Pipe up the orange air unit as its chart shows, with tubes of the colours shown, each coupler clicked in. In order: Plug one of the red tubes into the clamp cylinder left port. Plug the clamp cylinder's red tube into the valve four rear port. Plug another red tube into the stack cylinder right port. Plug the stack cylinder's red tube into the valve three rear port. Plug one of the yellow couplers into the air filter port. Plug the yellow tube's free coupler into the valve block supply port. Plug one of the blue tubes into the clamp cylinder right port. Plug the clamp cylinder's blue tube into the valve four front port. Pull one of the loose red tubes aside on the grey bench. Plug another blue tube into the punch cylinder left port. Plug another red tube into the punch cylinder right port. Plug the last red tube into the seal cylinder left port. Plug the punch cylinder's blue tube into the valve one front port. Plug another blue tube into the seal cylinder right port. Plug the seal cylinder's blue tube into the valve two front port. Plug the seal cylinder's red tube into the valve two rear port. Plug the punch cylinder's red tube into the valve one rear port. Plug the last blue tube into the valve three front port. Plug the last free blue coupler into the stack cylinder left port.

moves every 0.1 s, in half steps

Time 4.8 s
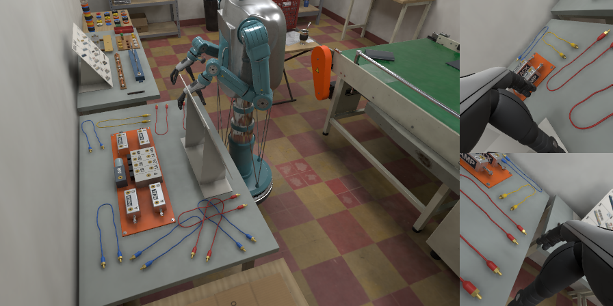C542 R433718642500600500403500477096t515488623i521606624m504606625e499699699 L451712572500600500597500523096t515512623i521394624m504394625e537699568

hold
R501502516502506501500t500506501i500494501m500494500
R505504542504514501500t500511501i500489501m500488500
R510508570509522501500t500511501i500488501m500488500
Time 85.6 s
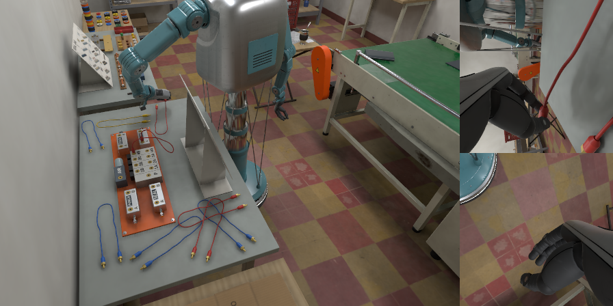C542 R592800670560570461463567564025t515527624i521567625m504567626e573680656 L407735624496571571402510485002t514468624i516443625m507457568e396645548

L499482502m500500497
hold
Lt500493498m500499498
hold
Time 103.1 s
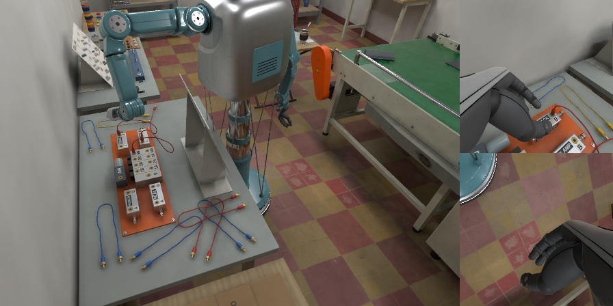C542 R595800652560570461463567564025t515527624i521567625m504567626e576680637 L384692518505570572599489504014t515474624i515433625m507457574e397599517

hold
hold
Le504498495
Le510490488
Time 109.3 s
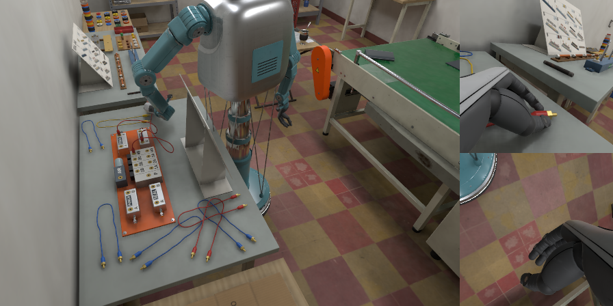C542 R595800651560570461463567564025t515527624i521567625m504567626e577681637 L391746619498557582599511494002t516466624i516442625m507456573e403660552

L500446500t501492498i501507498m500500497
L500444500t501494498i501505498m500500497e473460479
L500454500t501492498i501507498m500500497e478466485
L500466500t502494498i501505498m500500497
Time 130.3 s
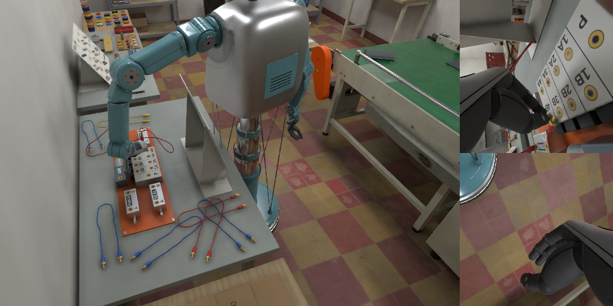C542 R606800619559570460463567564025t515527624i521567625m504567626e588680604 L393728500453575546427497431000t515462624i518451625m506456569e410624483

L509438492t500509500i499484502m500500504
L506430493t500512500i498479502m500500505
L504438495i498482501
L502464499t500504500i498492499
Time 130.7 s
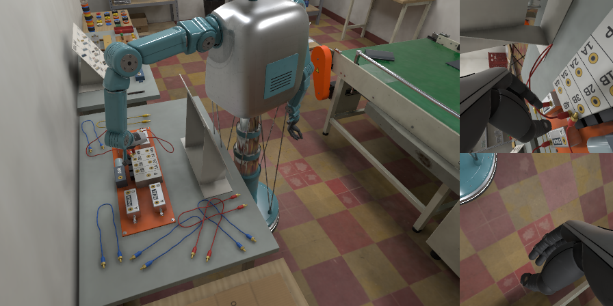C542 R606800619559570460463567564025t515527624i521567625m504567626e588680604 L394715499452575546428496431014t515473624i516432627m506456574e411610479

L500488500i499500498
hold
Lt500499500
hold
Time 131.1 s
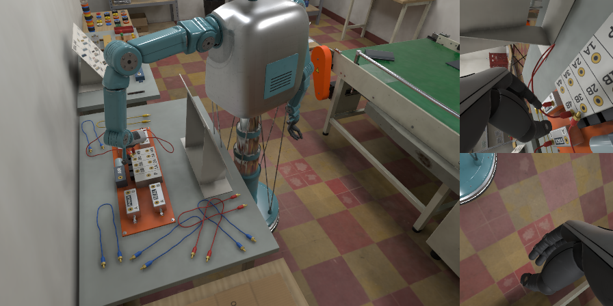C542 R606800619559570460463567564025t515527624i521567625m504567626e588681604 L394715499453575546427497431013t515473624i515433626m506456574e411609479

L497494503495498496500t500499500
L491484508488496490500
L483478516484494483500
L477478522480492475500t500499500
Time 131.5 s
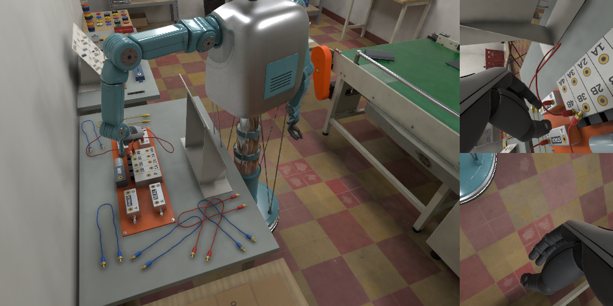C542 R606800619559570460463567564025t515527624i521567625m504567626e588680604 L392712501458583538429497429012t515472624i515433626m506456574e412604478

L471482527477492472500
L466486529477492472500
L462494535477490472500
L462502537477490472500
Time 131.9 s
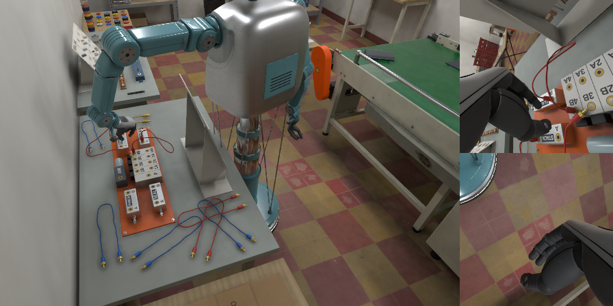C542 R606800619559570460463567564025t515527624i521567625m504567626e588680604 L385710507474594521433499425011t515471624i515433626m506456574e411600480

L464514537477490472500
L466526536478490470500
L472540531480490471500
L477554527481490473500
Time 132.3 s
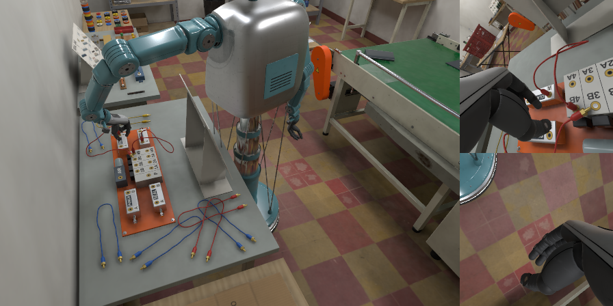C542 R606800619559570460463567564025t515527624i521567625m504567626e588680604 L379716513494600505438500421011t515471624i515433626m506456574e408611483

L486558519485492481500
L495554511
L499536504
hold
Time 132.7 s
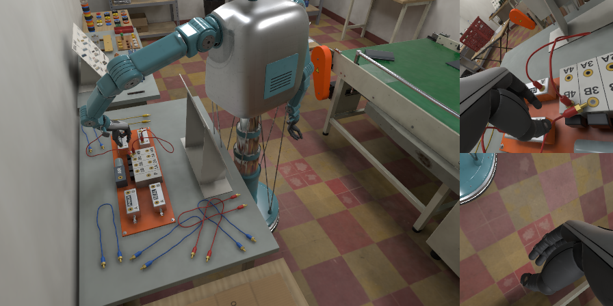C542 R606800619559570460463567564025t515527624i521567625m504567626e588680604 L378726515500600500440500420011t515471624i515433626m506456574e407626488

hold
hold
L500516500
L500534500
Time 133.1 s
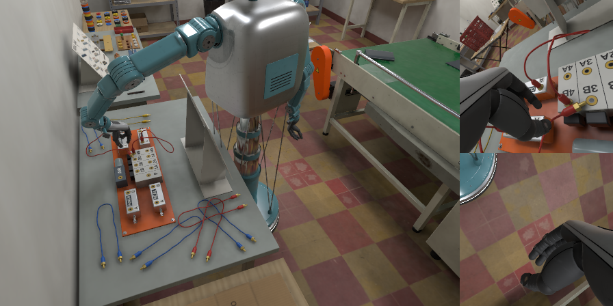C542 R606800619559570460463567564025t515527624i521567625m504567626e588680604 L378728515500600500440500420011t515471624i515433626m506456574e407627488

L500540500
L500536500
L500526500t500499501
L500518500
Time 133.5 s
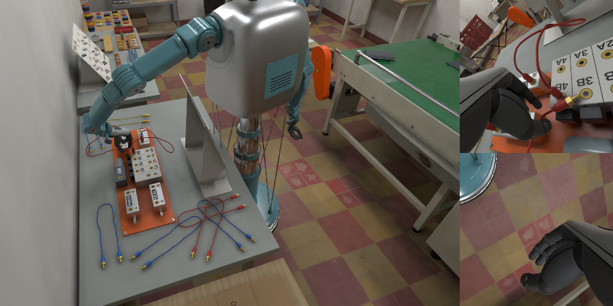C542 R606800619559570460463567564025t515527624i521567625m504567626e588680604 L378735515500600500440500420011t515471624i515433626m506456574e408635491

L500510500
hold
hold
Lt500497500i500501500
Lt500494500i500503501
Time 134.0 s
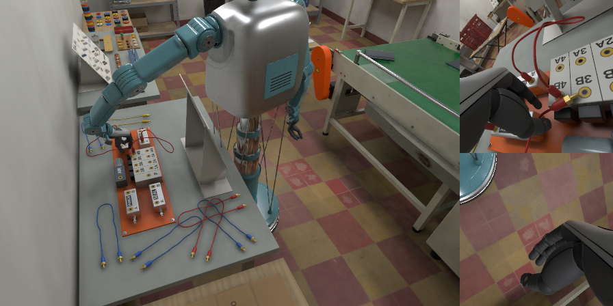C542 R606800619559570460463567564025t515527624i521567625m504567626e588680604 L378735515500600500440500420009t515469625i516434626m506456574e408636492

hold
Lt500495500i500505500
Lt500495500i500507500
Lt500495500i501506500
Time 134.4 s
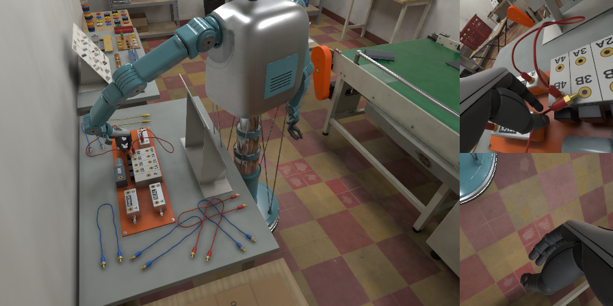C542 R606800619559570460463567564025t515527624i521567625m504567626e588680604 L378735515500600500440500420000t515462625i516440627m506456574e408636492

Lt500495500i501506500
Lt500494500i501507499
Lt500494500i501507499
Lt500494499i501507498
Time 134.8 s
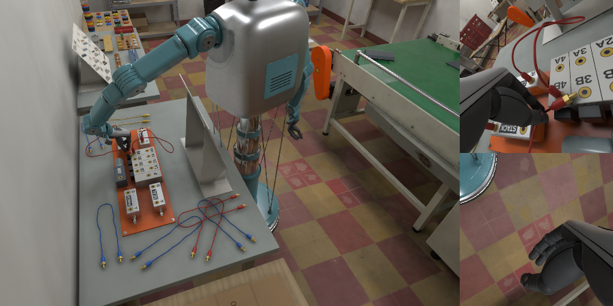C542 R606800619559570460463567564025t515527624i521567625m504567626e588680604 L378735515500600500440500420000t515459626i516443627m506456574e408636492

Lt500494499i501509498
Lt500494497
L500502500t500489496i502515495m500500497
Lt501485495i503518494
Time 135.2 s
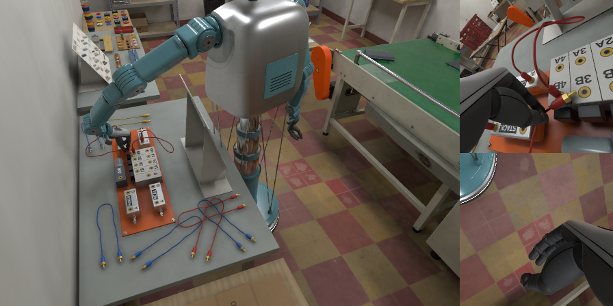C542 R606800619559570460463567564025t515527624i521567625m504567626e588680604 L378736515500600500440500420000t515459625i516445627m506456573e408636492

Lm500500497
Lm500500497
Lm500500497
L500496500m500500497
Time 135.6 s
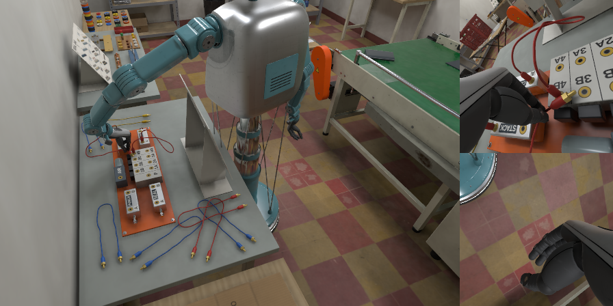C542 R606800619559570460463567564025t515527624i521567625m504567626e588680604 L378736515500600500440500420000t516458626i517444627m506456569e408636492

L500490500i502518494m500500497
L498478501m500500497
L493466502m500500497
L493452508m500500497
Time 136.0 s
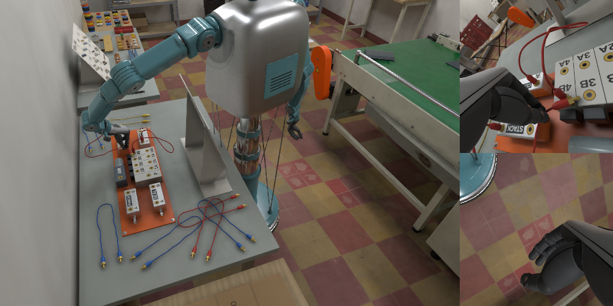C542 R606800619559570460463567564025t515527624i521567625m504567626e588680604 L378730515499600500440500420000t516459626i517445627m506456565e408632490

L492442512
L493438517m500499498
L494438519501500498500
L496438520
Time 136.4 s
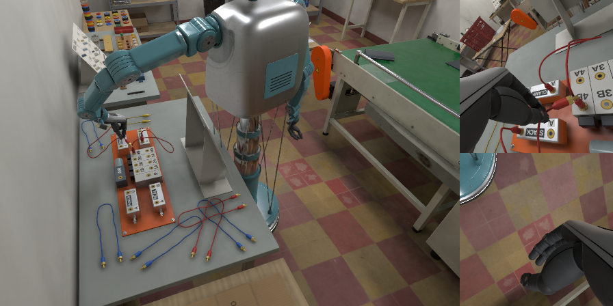C542 R606800619559570460463567564025t515527624i521567625m504567626e588680604 L376717519500600500440500420000t516459626i517445627m506455563e407622487

L496440520
L497452516
L499468510
L501484504
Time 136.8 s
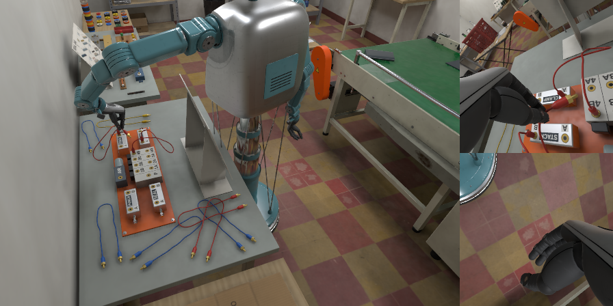C542 R606800619559570460463567564025t515527624i521567625m504567626e588680604 L376708522500600500440500420000t516459626i517445627m506455563e407614485

L499494502
hold
hold
hold
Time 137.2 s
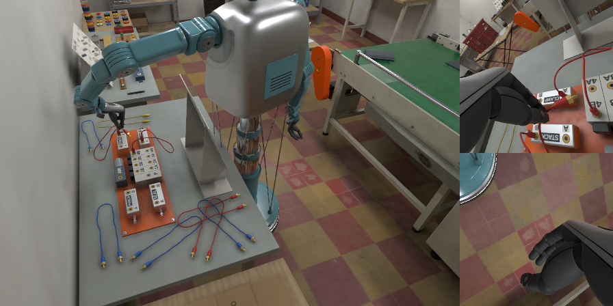C542 R606800619559570460463567564025t515527624i521567625m504567626e588680604 L376708522500600500440500420000t516459626i517445627m506455563e407614485

hold
L507492519500496500500
L513484539500490500500
L521482561500486500500
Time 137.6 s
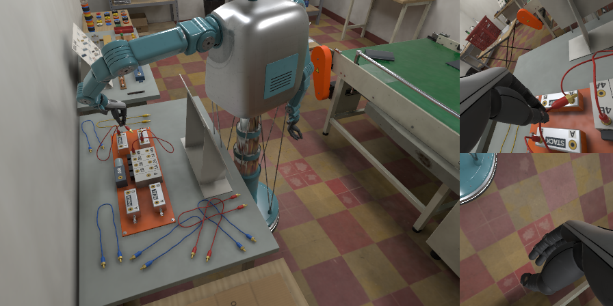C542 R606800619559570460463567564025t515527624i521567625m504567626e588680604 L378706527500600500444500417000t516459626i517445627m506455563e407612484

L527490575500484500500
L534498581500486500500
L536504582500486500500
L538510581500486500500
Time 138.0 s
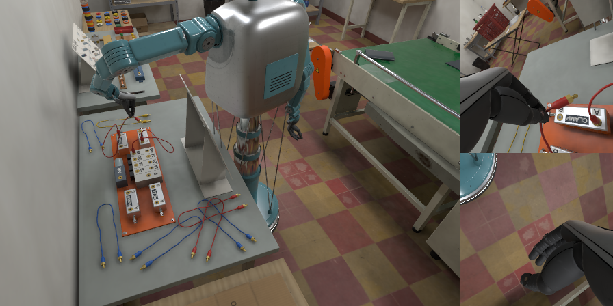C542 R606800619559570460463567564025t515527624i521567625m504567626e588680604 L385706544500600499453500412000t516459626i517445627m506455563e407612485

L539518579502488501500
L540526575502488501500
L543532572500488500500
L544540568500488500500
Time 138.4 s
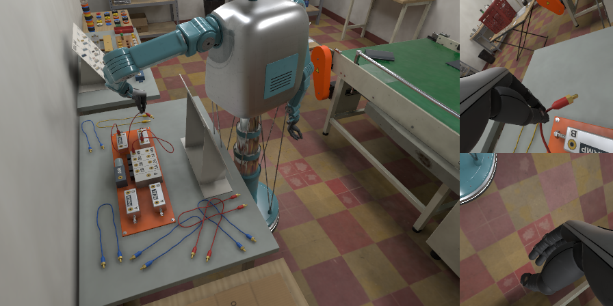C542 R606800619559570460463567564025t515527624i521567625m504567626e588680604 L393712559500600499461500408000t516459626i517445627m506455563e406619487

L544546561500488500500
L544554555502486501500e496548528
L542560548502486501500e496548532
L540568539500488500500e501552532
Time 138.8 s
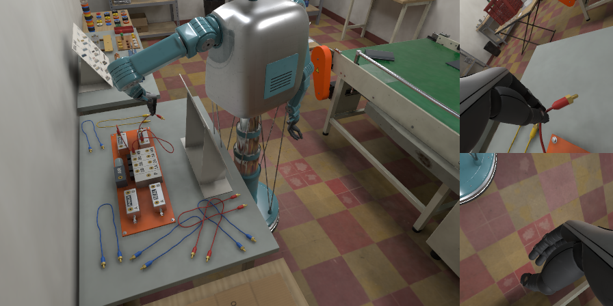C542 R606800619559570460463567564025t515527624i521567625m504567626e588680604 L402724571500600500470500405000t516459626i517445627m506455563e405630493

L536572532500490500500e505554533
L532568520
L522560511500496500500
L511556503500498500500
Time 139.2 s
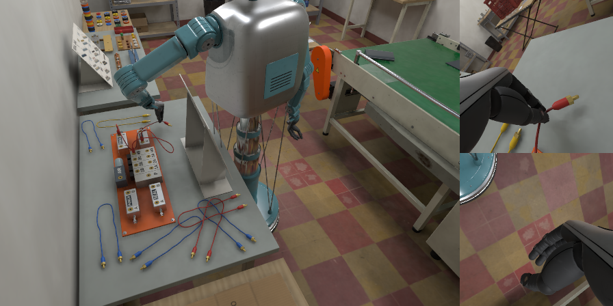C542 R606800619559570460463567564025t515527624i521567625m504567626e587680604 L408738575500600500474500403000t516459626i517445627m506455563e406640499

L504550501
L501540498
L499528498
L500518500
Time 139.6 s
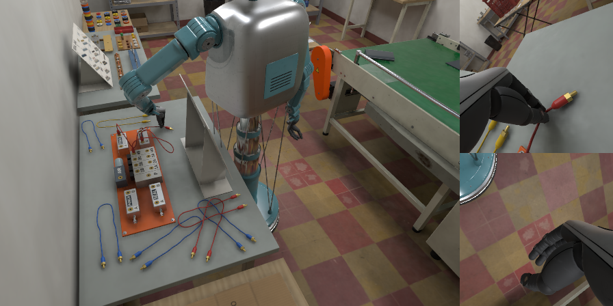C542 R606800619559570460463567564025t515527624i521567625m504567626e587680604 L408745574500600500474500403000t516459626i517445627m506455563e409647502

L499512502i501516494
L500506500t500492497i500510497m500501503
Lt500504499i499497499m500502507
Lt500513499i499488500m500501507
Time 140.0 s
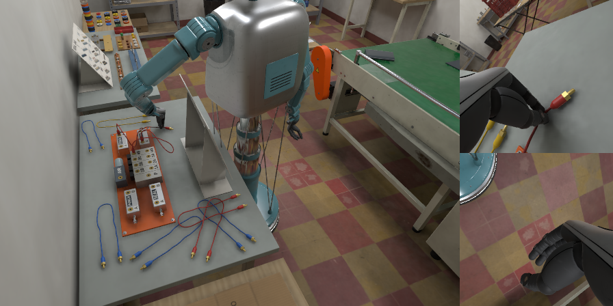C542 R606800619559570460463567564025t515527624i521567625m504567626e587680604 L408746575500600500474500403000t515461625i516444626m506457568e409648502

Lt500514499i499485500m500500506
Lt500512499i499489499m500500502
Lt500505499i500497499m500500502
Lt500501500m500500502
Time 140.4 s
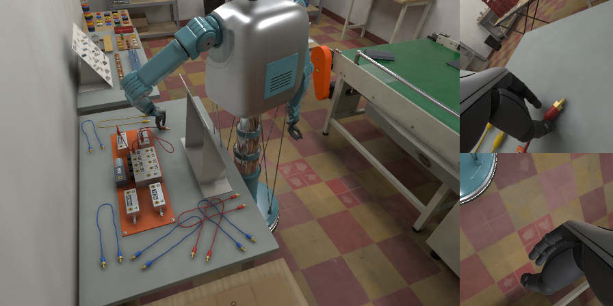C542 R606800619559570460463567564025t515527624i521567625m504567626e587680604 L408746575500600500474500403014t515474624i515432625m506457572e409648502

Lm500500502
Lm500500502
hold
hold
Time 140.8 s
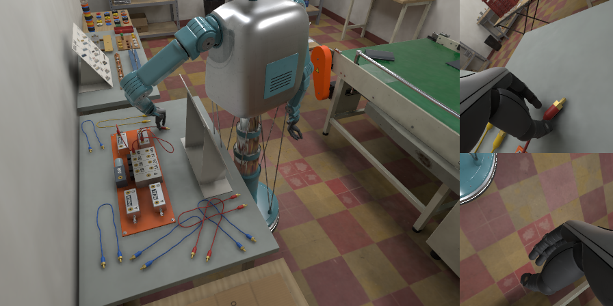C542 R606800619559570460463567564025t515527624i521567625m504567626e587680604 L408746575500600500474500403014t515473625i515433625m506457574e409648502

L500498500
L500492500
L500482500
L500464500
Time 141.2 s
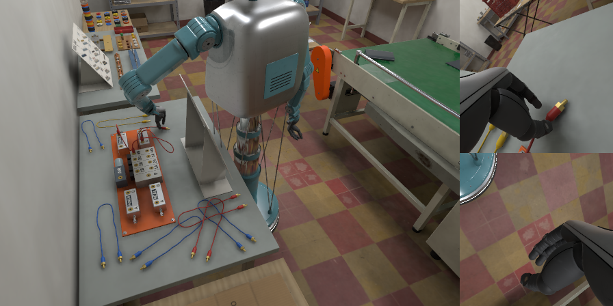C542 R606800619559570460463567564025t515527624i521567625m504567626e587680604 L408744574500600500474500403014t515473625i515433625m506457574e409646502

L499444502
L500430500
L500426500
L500452500
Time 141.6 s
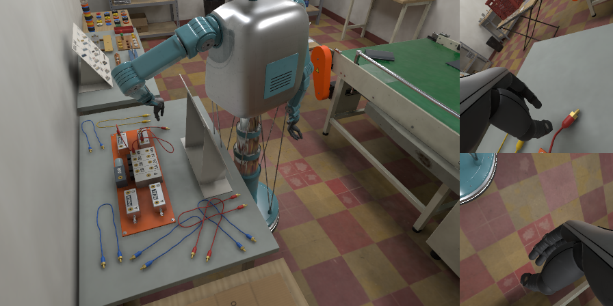C542 R606800619559570460463567564025t515527624i521567625m504567626e587680604 L408730574500600500474500403014t515473625i515433625m506457574e405637498

L500482500
hold
hold
hold
B504499500
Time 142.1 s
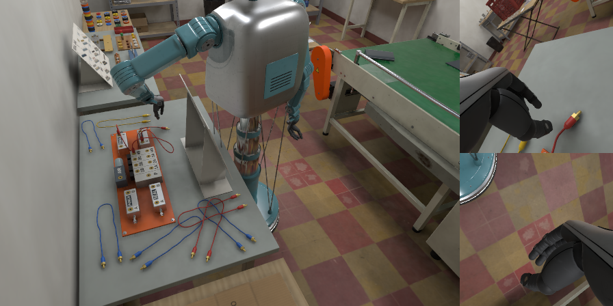C542 R606800619559570460463567564025t515527624i521567625m504567626e587680604 L408729574500600500474500403014t515473625i515433625m506457574e405635497

B515495500
B529490500
B541486500
B549483500
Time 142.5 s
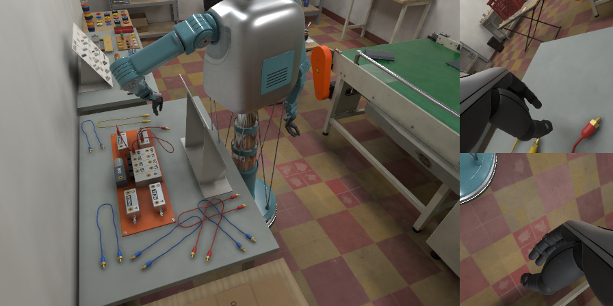C542 R602800630559570461463567564025t515527624i521567625m504567626e583680615 L404729585500600500474500403014t515473625i515433625m506457574e401635508

L499500502 B550483500
B545485500
B535488500
B521493500
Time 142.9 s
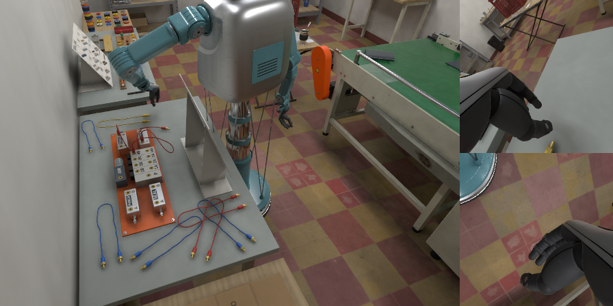C542 R595800650559570460463568564025t515527624i521567625m504567626e576680635 L397729606500600500474500403014t515473625i515433625m506457574e394635528

hold
hold
hold
hold
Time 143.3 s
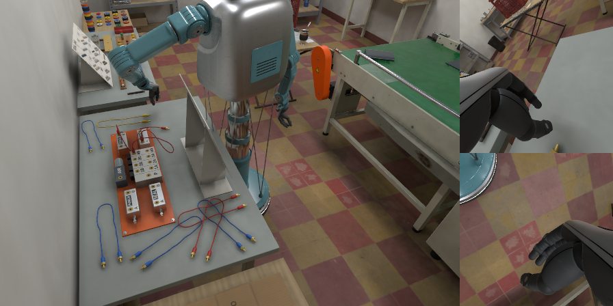C542 R595800651559570461463567564025t515527624i521567625m504567626e576680637 L397729606500600500474500403014t515473625i515433625m506457574e394635529

hold
hold
hold
hold
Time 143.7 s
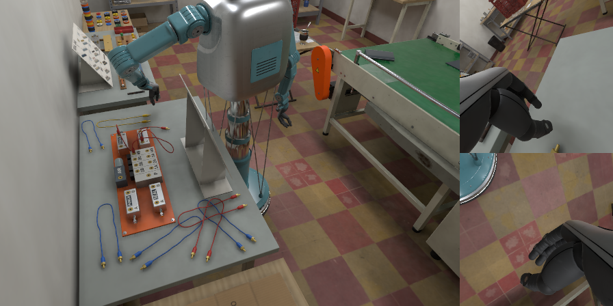C542 R595800651559570460463567564025t515527624i521567625m504567626e576680637 L397729607500600500474500403014t515473625i515433625m506457574e394635529

hold
L504490501501510502500
L510480503503520505500
L519480506504528507500
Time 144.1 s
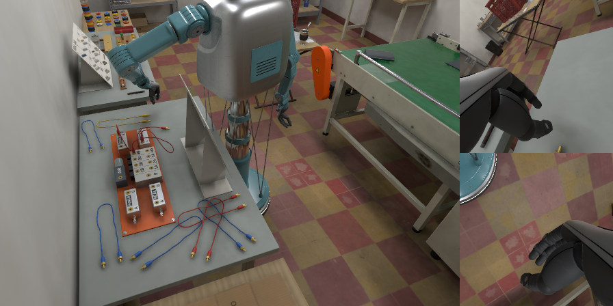C542 R595800651559570460463567564025t515527624i521567625m504567626e576680637 L397727607498600501467500405014t515473625i515433625m506457574e393634529

L526486510504534507500
L528494511506538508500
L527500508506538508500
L525504506507538506500
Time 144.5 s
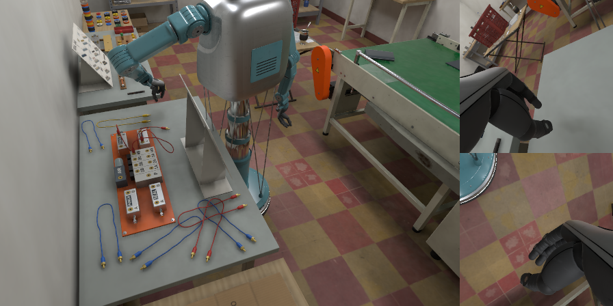C542 R595800651559570460463567564025t515527624i521567625m504567626e576680637 L403725609493600506444501417014t515473625i515433625m506457574e393635530

L525504508507538506500
L525506508508538507500
L527508506508538507500
L528510504509538505500
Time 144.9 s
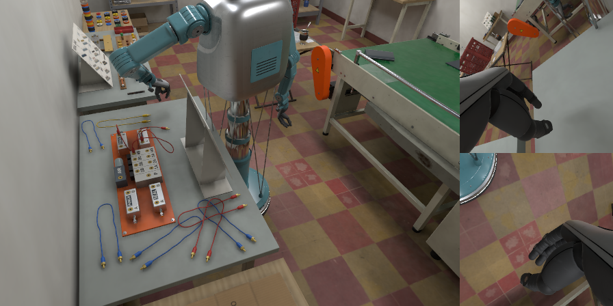C542 R595800651559570460463567564025t515527624i521567625m504567626e576680637 L408726611491599514424502436014t515473625i515433625m506457574e394638533

L526510504509538505500
L526512504509538505500
L527512502510538503500
L525512501510538503500
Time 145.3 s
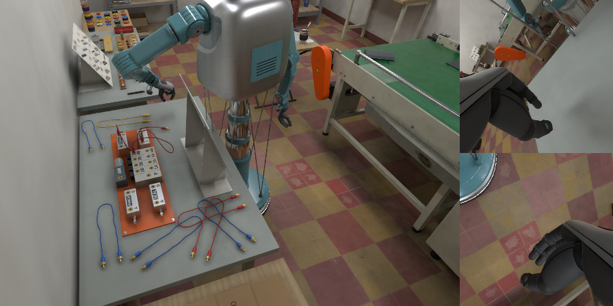C542 R595800651559570460463567564025t515527624i521567625m504567626e576680637 L414729612493597523409503460014t515473625i515433625m506457574e394642535

L521512500510538503500
L520512498510538501500
L518510495510538501500
L517512493508538500500
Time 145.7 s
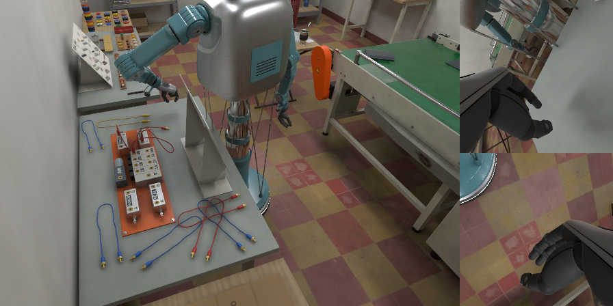C542 R595800651559570460463567564025t515527624i521567625m504567626e576680637 L418731612500595531401504486014t515473625i515433625m506457574e395646538

L514512489509538498500
L510510488509538497500
L508510486509538497500
L505508483509538498500
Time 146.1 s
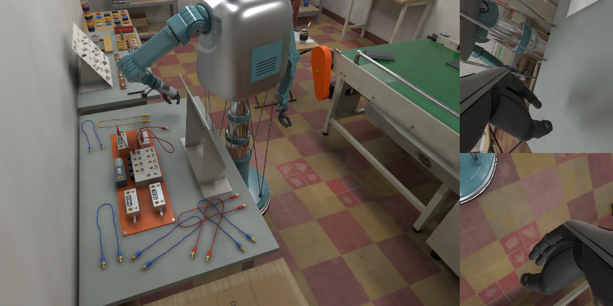C542 R595800651559570460463567564025t515527624i521567625m504567626e576680637 L421733609511592537401506515014t515473625i515433625m506457574e396649541

L504508480509538497500
L500508479509538497500
L499508477510538495500
L495506475508538494500
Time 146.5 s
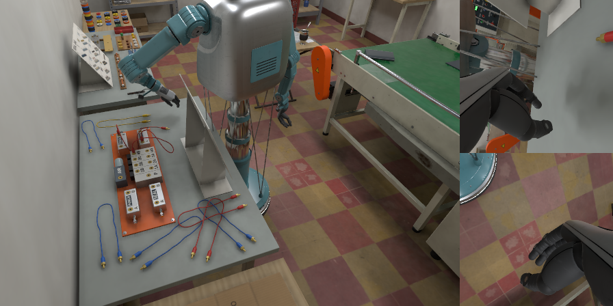C542 R595800651559570460463567564025t515527624i521567625m504567626e576680637 L422735605524589539409506542014t515473625i515433625m506457574e396650544

L492504472508536494500
L490504472506538493500
L488504469506538493500
L486504469506538493500
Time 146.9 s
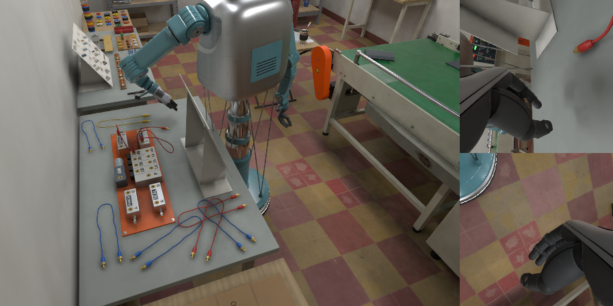C542 R595800651559570460463567564025t515527624i521567625m504567626e576680637 L421735599538585535424507565014t515473625i515433625m506457574e396651547

L483502468506538493500
L483502468505538491500
L483502468505538491500
L481502467503538490500
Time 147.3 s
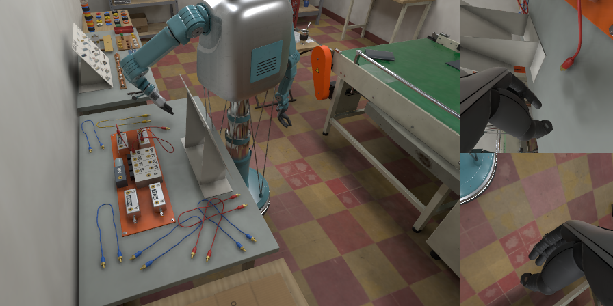C542 R595800651559570460463567564025t515527624i521567625m504567626e576680637 L418736592552581526446508584014t515473625i515433625m506457574e396652550

L481502467503538490500
L480502469503538490500
L482502470502538492500
L483502472500538492500
